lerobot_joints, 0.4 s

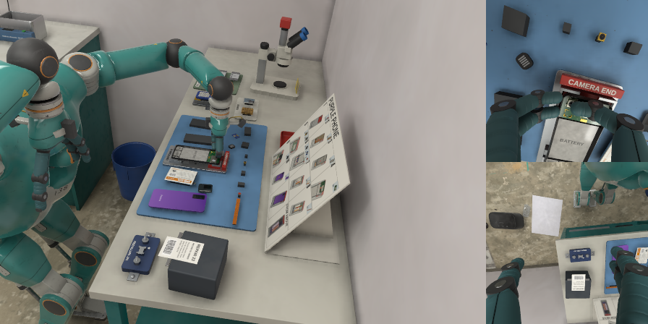R joints 142 95 -61 125 136 -112 -16, 306 -252 275, 0 0 -100, 0 100 0, 126, tips 0 -75 146, 12 74 147, -12 74 147. L joints 100 74 -64 104 -88 91 -22, 520 240 25, 1 0 -100, 25 -97 0, 11, tips 0 13 124, 12 -14 129, -12 -17 131. Torso joints 362. Base. Camera 694 -777 782, -7 79 -60, 98 15 9
{"right_j1.pos": 141.7, "right_j2.pos": 94.9, "right_j3.pos": -61.3, "right_j4.pos": 125.4, "right_j5.pos": 136.4, "right_j6.pos": -111.9, "right_j7.pos": -16.1, "right_grip.pos": 100, "right_thumb_x.pos": 0.0, "right_thumb_y.pos": -74.9, "right_thumb_z.pos": 145.6, "right_index_x.pos": 11.5, "right_index_y.pos": 73.6, "right_index_z.pos": 146.7, "right_middle_x.pos": -11.5, "right_middle_y.pos": 73.6, "right_middle_z.pos": 146.7, "left_j1.pos": 99.9, "left_j2.pos": 73.6, "left_j3.pos": -63.5, "left_j4.pos": 104.0, "left_j5.pos": -87.9, "left_j6.pos": 91.0, "left_j7.pos": -21.6, "left_grip.pos": 9, "left_thumb_x.pos": 0.0, "left_thumb_y.pos": 13.1, "left_thumb_z.pos": 123.8, "left_index_x.pos": 11.5, "left_index_y.pos": -14.0, "left_index_z.pos": 129.0, "left_middle_x.pos": -11.5, "left_middle_y.pos": -16.8, "left_middle_z.pos": 130.7, "t1.pos": 361.5, "forward.pos": 0.0, "left.pos": 0.0, "turn_left.pos": 0.0}

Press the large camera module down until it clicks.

{"right_j1.pos": 141.7, "right_j2.pos": 94.4, "right_j3.pos": -61.3, "right_j4.pos": 124.8, "right_j5.pos": 136.2, "right_j6.pos": -112.0, "right_j7.pos": -16.0, "right_grip.pos": 100, "right_thumb_x.pos": 0.0, "right_thumb_y.pos": -74.9, "right_thumb_z.pos": 145.6, "right_index_x.pos": 11.5, "right_index_y.pos": 73.6, "right_index_z.pos": 146.8, "right_middle_x.pos": -11.5, "right_middle_y.pos": 73.6, "right_middle_z.pos": 146.8, "left_j1.pos": 98.9, "left_j2.pos": 73.0, "left_j3.pos": -64.5, "left_j4.pos": 103.3, "left_j5.pos": -88.6, "left_j6.pos": 90.4, "left_j7.pos": -21.8, "left_grip.pos": 14, "left_thumb_x.pos": 0.0, "left_thumb_y.pos": 22.3, "left_thumb_z.pos": 137.5, "left_index_x.pos": 11.5, "left_index_y.pos": -15.0, "left_index_z.pos": 131.6, "left_middle_x.pos": -11.5, "left_middle_y.pos": -10.9, "left_middle_z.pos": 129.8, "t1.pos": 360.6, "forward.pos": 0.0, "left.pos": 0.0, "turn_left.pos": 0.0}
